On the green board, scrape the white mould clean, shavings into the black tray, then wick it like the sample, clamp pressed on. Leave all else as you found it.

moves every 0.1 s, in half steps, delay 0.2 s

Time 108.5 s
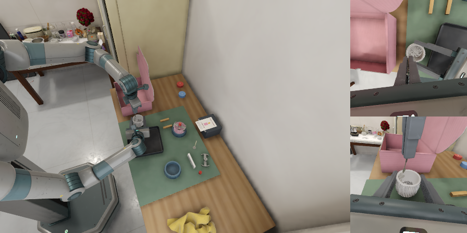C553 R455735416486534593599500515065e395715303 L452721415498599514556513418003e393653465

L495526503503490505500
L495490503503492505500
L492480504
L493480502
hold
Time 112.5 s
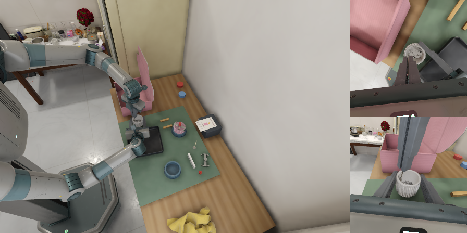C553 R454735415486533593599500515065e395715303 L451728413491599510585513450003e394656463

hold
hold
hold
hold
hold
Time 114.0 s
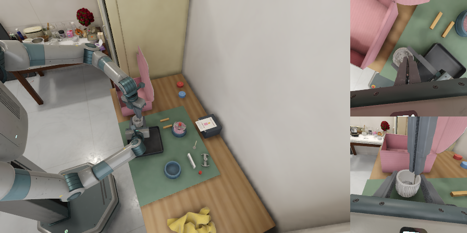C553 R454735415486533593599500515065e395715303 L460725410515599502587488452003e389657467

L521446487498500496500
L512468479498500496500
L505510481498502493500
L506542487495506493500e490520497
L505564491494508495500
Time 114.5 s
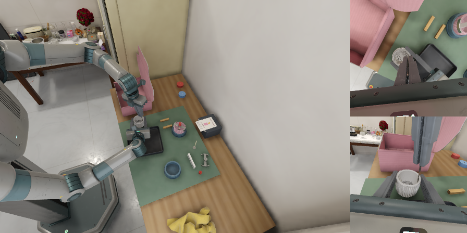C553 R456735414488534593599500513065e395715302 L462720409515599503587489451004e391655466

L507562495495510496500
L508528496497510495500
L510488498498510493500
L511450499498510493500
L513426497498510493500
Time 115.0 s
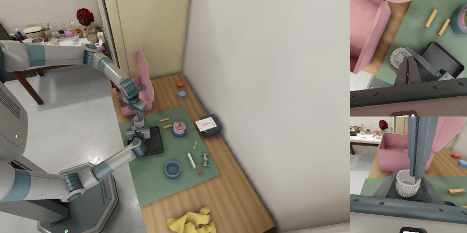C553 R456735414488534593599500513065e395715302 L461728408514599500584489446004e390658465

L506434489498510493500
L501464480498510493500
L500510482498510493500
L502546488497510495500e490520497
L502566491495510496500
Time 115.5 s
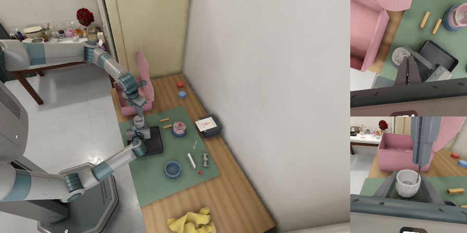C553 R456735414488534593599500513065e395715302 L462719408515599500580488441003e391654467

L505562494495510496500
L505524494495510496500
L506484492495510496500
L508448494497510495500
L509426495497510495500
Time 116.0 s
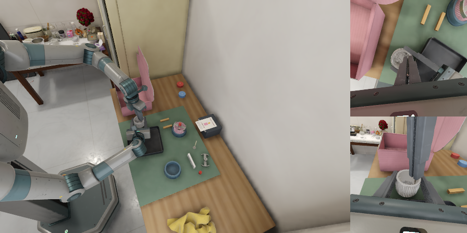C553 R456735414488534593599499513065e395715302 L461728408514599498576488436003e389657466

L503434487497510495500
L497464482497510495500
L497510482498510496500
L499546486495510496500e488520498
L500566490494512498500
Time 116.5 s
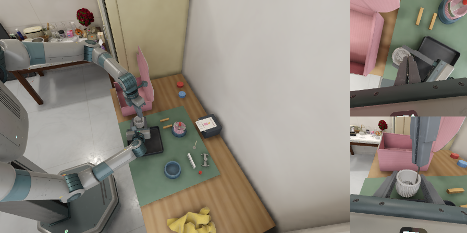C553 R457735414488534593599500513065e395715302 L461719407515599498571488431003e391653468

L504562495494510498500
L504526495495510496500
L505486494495510496500
L507448495495510496500
L508426494497510497500
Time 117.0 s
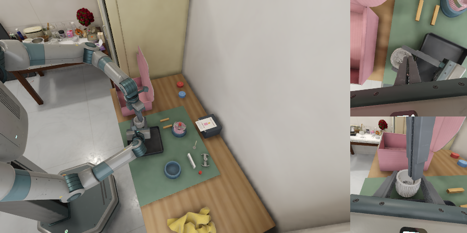C553 R457735414488534593599499513065e395715302 L461728407514599496566487426003e389656467

L502436488497510495500
L494466482498510496500
L493510484497510495500
L497544487494510498500
L499564492493512499500
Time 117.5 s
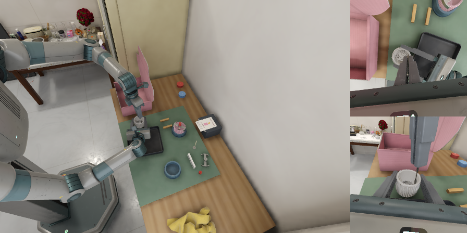C553 R457735414488534593599499513065e395715302 L461719406515599496561488421003e390652468

L502562494494510498500e491526495
L504526493497510497500
L504490493497510497500
L505476491
hold
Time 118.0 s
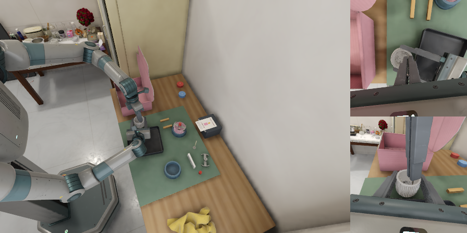C553 R457735414488534593599499513065e395715302 L460728406513599494555488417003e389655468

hold
hold
hold
hold
L506462492494504498500
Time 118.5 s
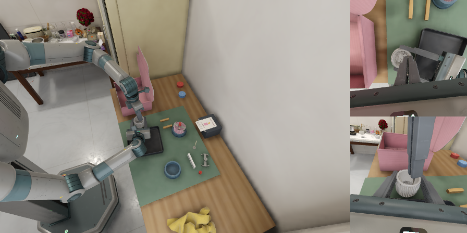C553 R457735414488534593599499513065e395715302 L460726406513599494554488416003e390654468

L506438492494506498500
L499438489495510496500
L490466484495510496500
L490512484495510496500
L496548489494510498500
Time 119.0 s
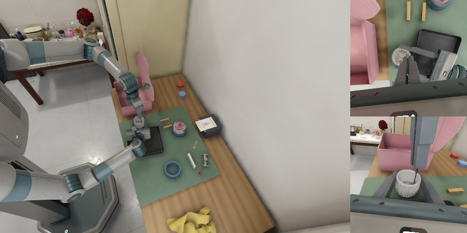C553 R457735414488534593599499513065e395715302 L460719406513599494550488414003e390650469

L499566492494510501500
L501562493494510501500
L502526491496510499500
L502486491494510498500
L505450491494510498500e505472509
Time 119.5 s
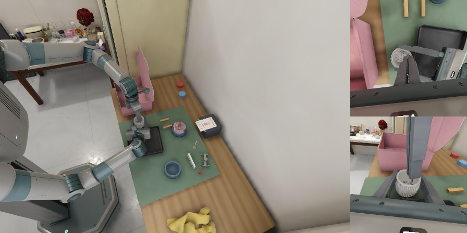C553 R457735413488534593599499513065e395715302 L460728406512599492544488411003e389655468

L505426491494510498500e510456513
L497436487494510498500e505464512
L488464483497510497500e501486506
L489510485497512497500
L495546488496512499500
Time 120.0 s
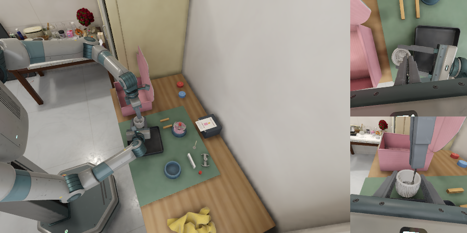C553 R457735413488534593599499513065e395715302 L459719405512599491538487409003e390649470

L496566492493512502500
L501562493494510501500
L502526491496510499500
L502486491496510499500
L505448491496510499500
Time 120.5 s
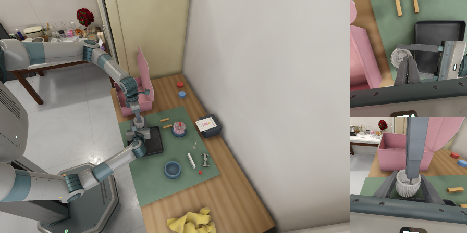C553 R457735413488534593599500513065e395715302 L459728405511599490531487406003e389653469

L505426491494510498500
L496436489494510498500
L486466486494510498500
L487510487494510498500e492504504
L493546489494510501500e494520495
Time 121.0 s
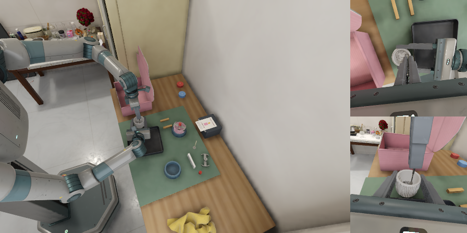C553 R457735413488534593599499513065e395715302 L459719405511599490525487404003e390649470

L496566492495510503500e495530491
L498564493495510503500e496532489
L499528492494510501500e498514496
L500486490496512499500
L503450490496510499500
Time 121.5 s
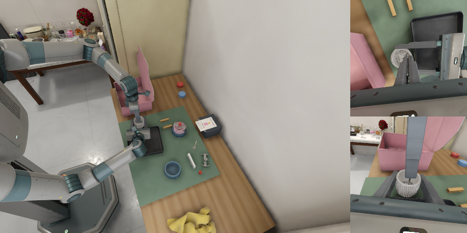C553 R457735413488534593599500513065e395715302 L458728405509599489519487403003e389652469

L503426490494510501500
L493438489494510501500
L483466489496510499500
L483512489496512499500
L492546491494512501500
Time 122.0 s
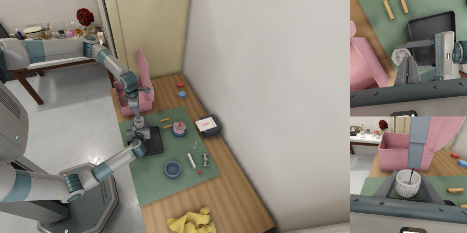C553 R456735413488534593599499513065e395715302 L458719405509599489512488401003e390647471

L495566493495512503500
L499562494493510502500
L499526492494510501500
L499486492494510501500
L502450488496510499500
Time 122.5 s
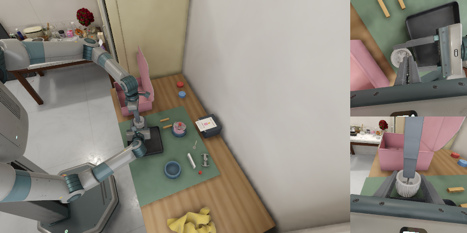C553 R456735413488534593599500513065e395715302 L457728405508599487504487401003e389652469

L502428488494510501500e512460507
L493438489494510501500
L484466492494510501500
L484512492494510501500
L489544491494510501500
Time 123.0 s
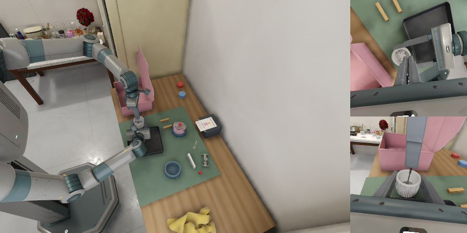C553 R456735413488534593599499513065e395715301 L457719404507599488498488401003e390646471

L492548494495508503500
L496534492
hold
hold
hold
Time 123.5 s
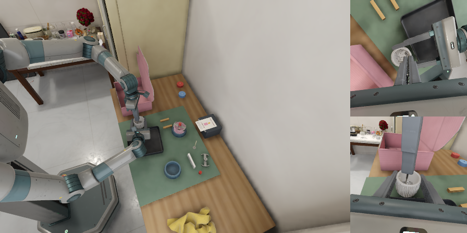C553 R456735413488534593599500513065e395715301 L456725404506599487494487401003e389649470

hold
hold
L496520492496504502500
L496532492496506502500
L496518492496510502500
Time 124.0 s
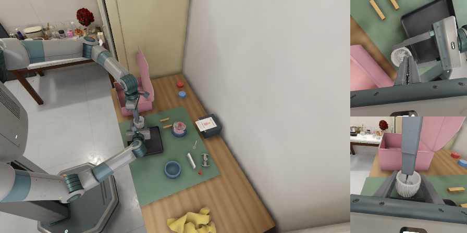C553 R456735413487534593599500513065e395715301 L456725404506599487493487401003e389650470

L499484492493510502500
L500450490493510502500
L502426488494510501500
L492438491494510501500
L482468493494510501500
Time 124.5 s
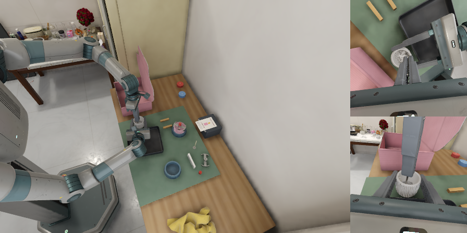C553 R456735413487534593599500514065e395715301 L457722404505599487487488402004e390648470

L484512494493510502500
L489548494495510503500
L492566494496512505500e500530487
L497562495496510505500e503526487
L495528493495510503500e504512493
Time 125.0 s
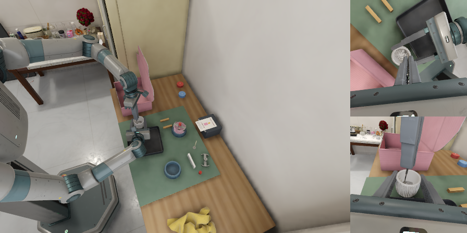C553 R456735413487534593599500513065e395715301 L456724404505599486480487403003e390649470

L496488492495510503500e506492499
L498452490496510502500
L498428490496512502500
L489440491496510502500
L481468495496510502500
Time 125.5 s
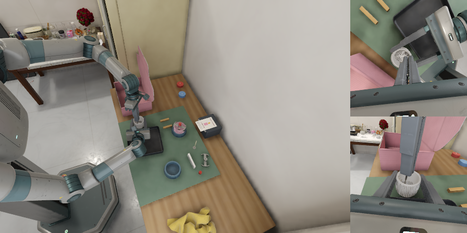C553 R456735413487535593599500514065e395715301 L456722404503599486474487404004e391647470

L483514496495510503500
L488546495495512503500
L491566495495512506500
L495564493496510505500
L496528492496510505500
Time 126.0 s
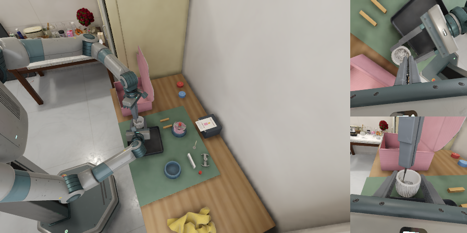C553 R456735413487534593599500514065e395715301 L454724405503599486467487407003e390647471

L496488492496510502500
L498450490496510502500
L498428490495510503500
L489440494495510503500
L481468498496510502500
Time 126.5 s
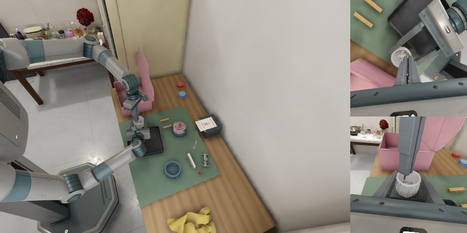C553 R456735413487535593599500514065e395715301 L455722405501599486461487409004e391647470

L483514499496510502500e495502503
L490548497496510505500
L493566496496510507500
L494564495496510505500
L494528495496510505500
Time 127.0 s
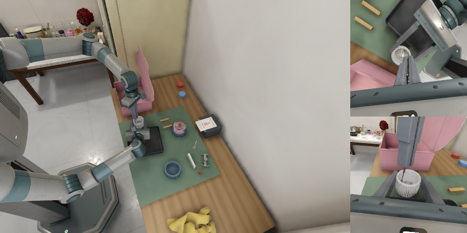C553 R456735413487534593599500514065e395715301 L454724405500599486454488412003e391646470

L494488492496512505500
L495452491496512505500
L496428489496510505500
L488438495496510505500
L480468502497510503500
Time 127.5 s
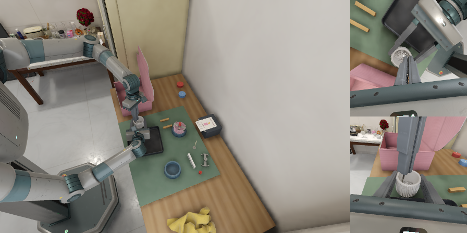C553 R456735413487535593599500514065e395715301 L454722405499599486448487415004e391645470

L482514503496510505500
L488550498496510505500
L493568496498510506500
L497564495498510506500
L495528493496510505500
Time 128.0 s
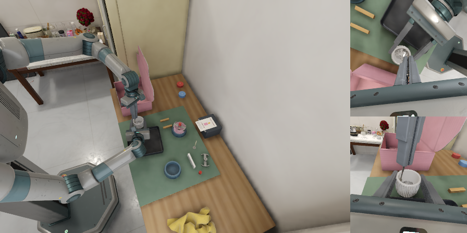C553 R456735413487534593599500514065e395715301 L453724405498599486443488419003e391646470

L495492493496510505500e508492496
L492480494e507484501
hold
hold
L495494493
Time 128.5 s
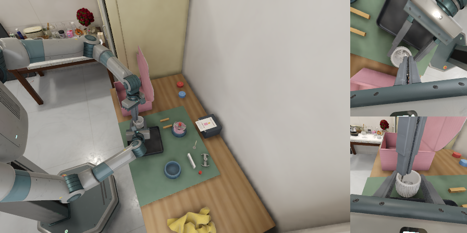C553 R456735413487535593599500514065e395715301 L453726406497599487438488422003e392646470

hold
hold
hold
L495466491496504502500
L495442491496508502500
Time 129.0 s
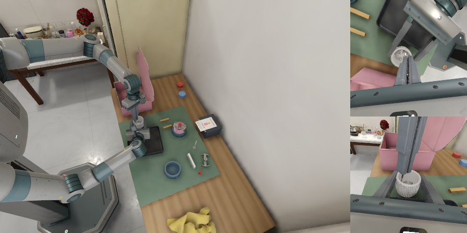C553 R456735413487535593599500514065e395715301 L453726406496599487438487422003e392646470

L488442495495510503500
L482468503496510505500
L485514503496510505500
L490550500496510505500
L491568498498510506500
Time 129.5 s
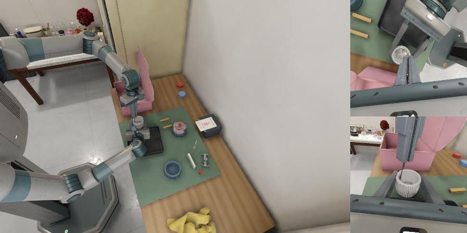C553 R455735413487534593599500514065e395715301 L452719406497599486434488426003e391643471

L493564496498510506500
L494528495498510506500
L492490494499510504500
L492452491498510506500
L492430491498510506500
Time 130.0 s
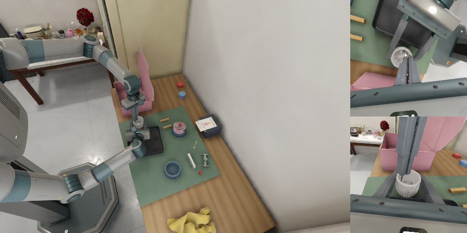C553 R455735413486534593599501514065e395715301 L452727406496599487429488431003e391647469

L488440498498510506500
L484468507496510505500
L485514506496510505500e497500503
L489550501498510506500
L493568499499510507500
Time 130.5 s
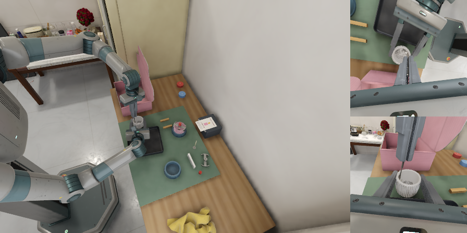C553 R455735413486534593599500514065e395715301 L452719406495599487424488436003e391642471

L495564496499510507500
L493528496499510504500
L491488495497510503500
L491450492497510503500
L494428492498510506500
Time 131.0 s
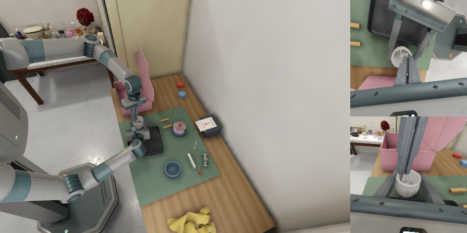C553 R455735413486534593599501515065e395715301 L452727407494599488420488441003e392646469

L490440500498512506500
L486470507498510506500
L488514508496510505500
L489550504498510506500
L492568501501510506500
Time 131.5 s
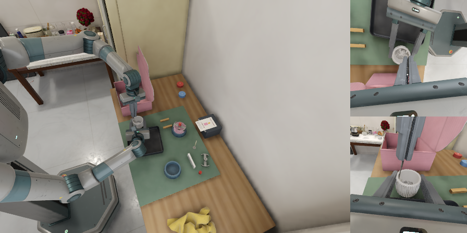C553 R455735413486534593599500515065e395715302 L451719407493599488416487447003e392642471

L493564496501510506500
L493528496501510506500
L491488495498510506500
L492452494498510506500e513472500
L492430494498510506500e515458504
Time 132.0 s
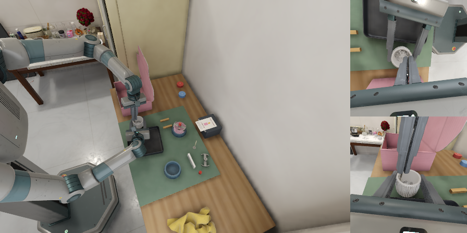C553 R455735413486534593599501515065e395715302 L451727407492599490413488453003e393646469

L489440501498510506500
L485470511499510504500
L488514511498510506500
L491550505499510507500
L494568501501510506500
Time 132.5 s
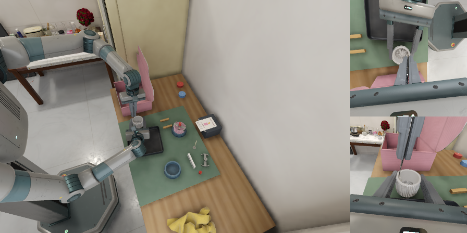C553 R455735413486534593599500515065e395715302 L451719408491599489410488459003e393641471

L494564498501510506500
L493528496501510506500
L491488498501510506500
L491452495501510506500
L491430495499510504500
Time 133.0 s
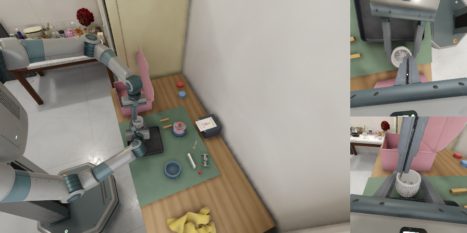C553 R455735413486534593599501515065e395715302 L451727408490599491407488465003e394645469

L490440502499510504500
L490470512499510504500
L490516512498510506500
L492548509501510506500e507516488
L492550504
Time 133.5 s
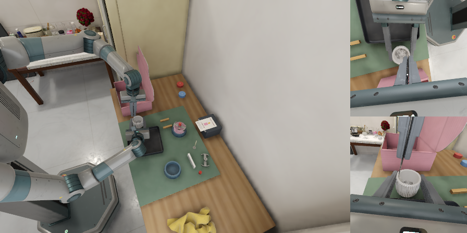C553 R454735413486534593599500515065e395715302 L450719409490599490405488472003e393641471

L493534499
hold
hold
hold
hold
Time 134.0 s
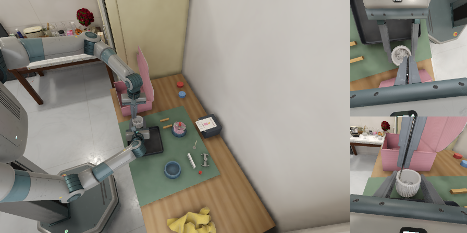C553 R455735413486534593599500515065e395715302 L450724409489599492404488475003e394642469

L491524498501504506500
L491536498501506506500
L491518498501508506500
L490486497499510507500
L489452494499510507500
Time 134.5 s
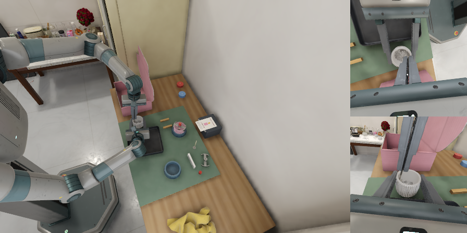C553 R455735413486534593599500515065e395715302 L451728409489599493403488477003e394644468

L489428494499510507500
L489438504501510506500
L490468515499510504500
L491514514499510504500
L494550508499510507500
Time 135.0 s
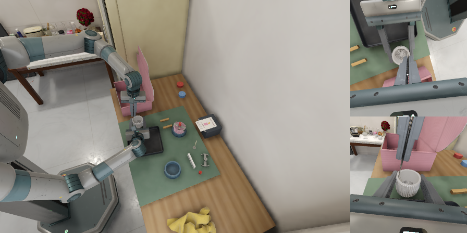C553 R454735414486534593599501515065e395715302 L450718409489599493402488484004e395639470

L494568501502510507500
L493564499502510507500
L491528498502510504500
L490490500502510504500
L490454497502510504500e512470502
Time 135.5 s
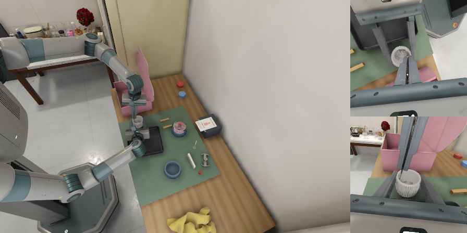C553 R454735414486534593599500515065e395715302 L450727410488599494401487491003e395644468

L490430497501508506500e516454503
L492440506502510507500e510464503
L493470515501510506500e502482504
L494516513501510506500e504504495
L495550509502508507500e506524487
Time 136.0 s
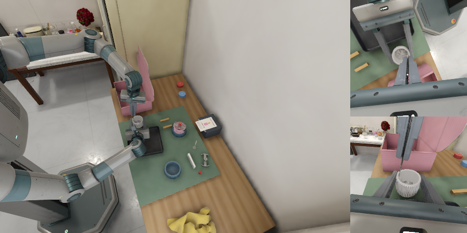C553 R454735414486534593599501515065e395715302 L450718410488599495401488498003e395638470

L495568503503510505500e509534479
L493564499503510505500
L491528498502510504500
L491490498502510504500
L490452497501510506500
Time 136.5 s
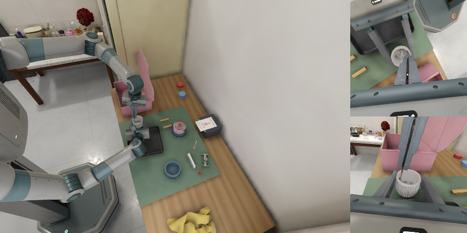C553 R454735414486534593599500515065e395715302 L450728411487599496401488505003e396643468

L490430497501510506500
L492440506501510506500
L496468515501510506500
L496514515501508506500
L496550507503508505500
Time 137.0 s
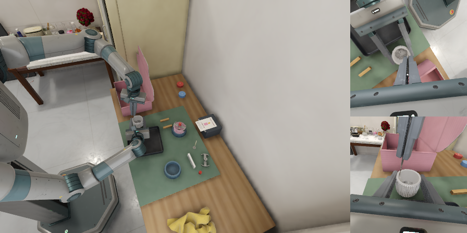C553 R454735414486534593599501515065e395715302 L450718411487599497401488512004e396638469

L495568503503510505500
L493566499503510505500
L492528501502510504500
L490488500502510504500e510486498
L488452498502510504500
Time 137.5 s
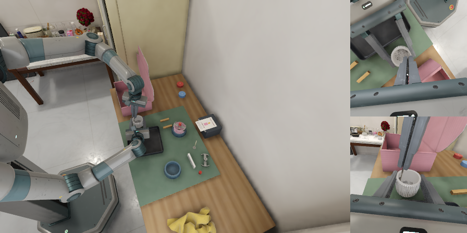C553 R454735414486534593599500515065e395715302 L451728412487599498402488518003e396643467

L490430500503510505500
L495440509503508505500
L499470517502508504500
L500514516
L498550509505502504500
